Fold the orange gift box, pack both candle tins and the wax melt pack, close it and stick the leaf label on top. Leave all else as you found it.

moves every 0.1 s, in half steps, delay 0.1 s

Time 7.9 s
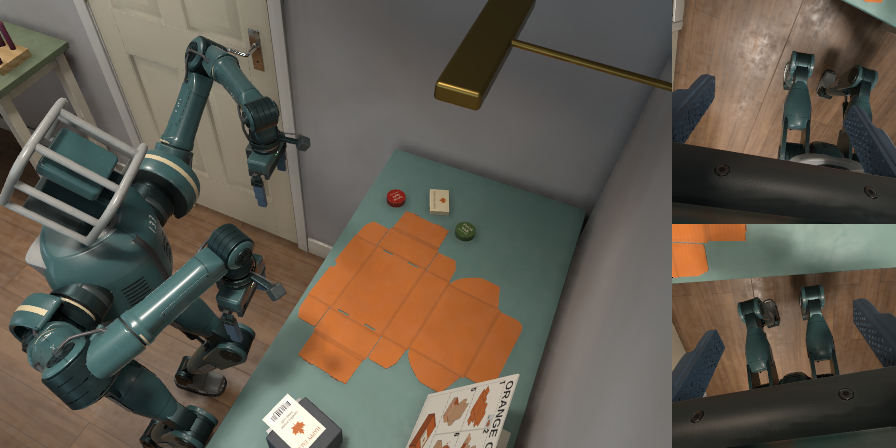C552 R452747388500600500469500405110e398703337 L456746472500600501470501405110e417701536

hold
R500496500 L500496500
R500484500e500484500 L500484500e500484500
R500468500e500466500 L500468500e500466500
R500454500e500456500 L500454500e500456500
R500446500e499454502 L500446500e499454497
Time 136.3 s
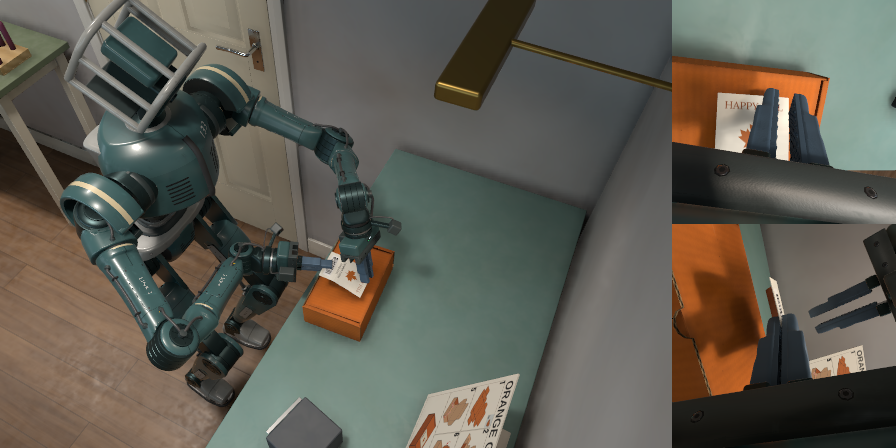C552 R490784441599511495511401495000e413756376 L514779430515593467456477413011e492755515

R506516502500502500500 L497516501
R511530502500504500500 L493530503500498500500
R506536502 L492536505
R499536502 L492536502
R497530501e500512507 L492538502
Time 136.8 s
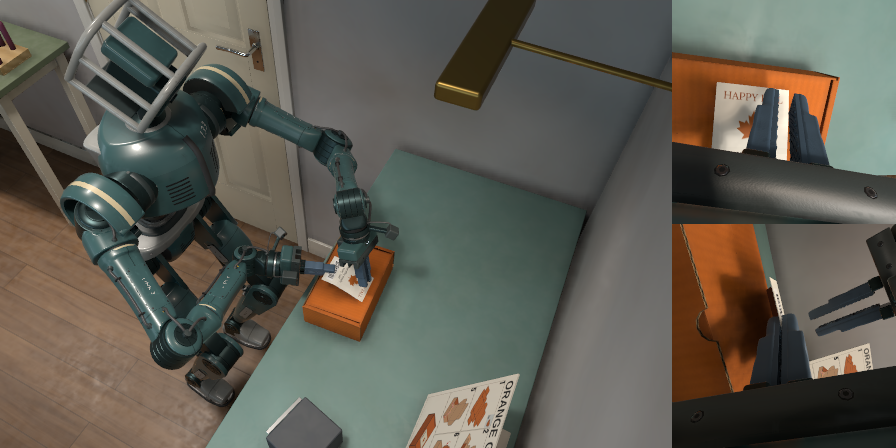C552 R491791442599511493511401495000e413761378 L512786430516593468457477413011e491759517

R497526501e503508507 L494536501
R497518501 L497536501
R498512499 L497534501
L500526500
R500504500 L500518500
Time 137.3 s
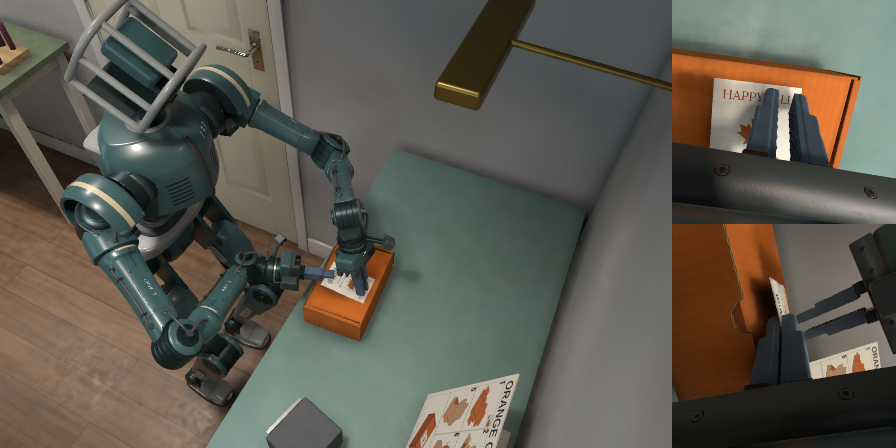C552 R491795442599511493511401495000e413762379 L511795431516593468457477413011e489764519

L500516500
L500516500
hold
L500512500
hold
hold
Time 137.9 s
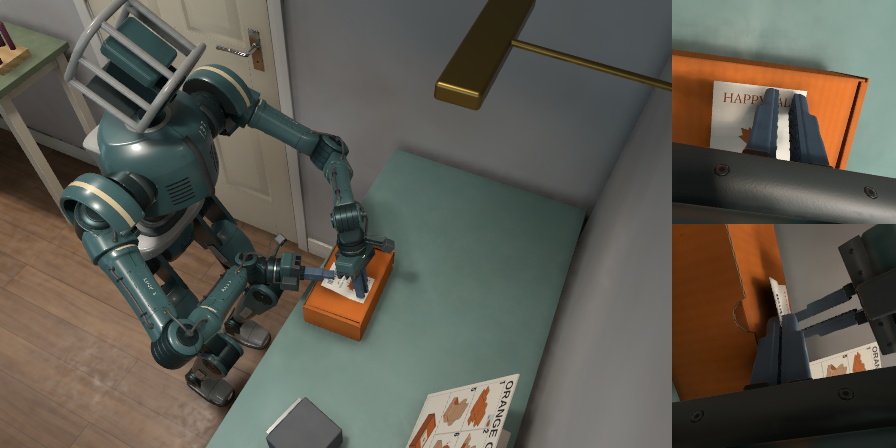C552 R491796442599511493511401495000e413762379 L511797431516593467457477413011e489765519

R500496500
R500494500500500500510
R500492500500500500508
R494492501500500500510
R473494504502500504500
R451498506503500509500
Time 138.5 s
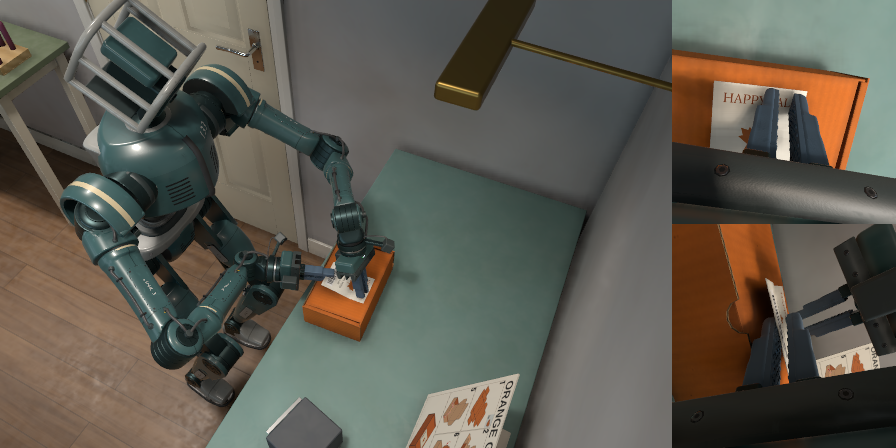C552 R490794442599511493511401495013e412762379 L511797431516593467457477413011e489765519

R445502512506498516500e485498486
R448508519509496520494e489496491 Le502498504
R463524517506496516500e492504497
R481540511504496512493
R498542503
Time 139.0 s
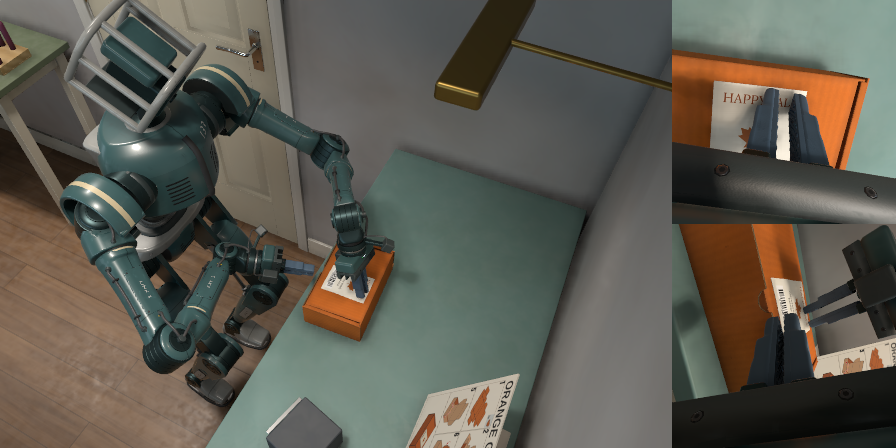C552 R477797446597526497525404490000e409763377 L511797431516593467457477413011e490764519

R509536497
R517524492
R520512491
R514504493
R507502497
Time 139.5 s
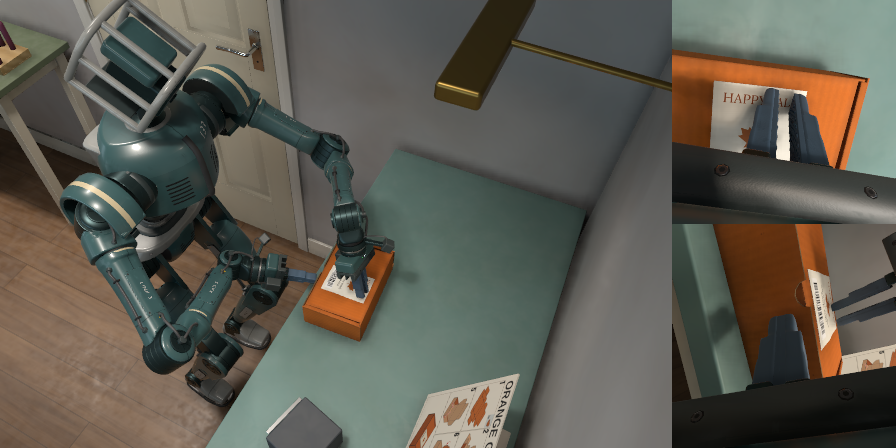C552 R480804445596527498527404489000e409765378 L511797431516593467457477413011e490764519

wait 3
L500510500
L493510503
L483508508
L471508512501500503500
L465510513
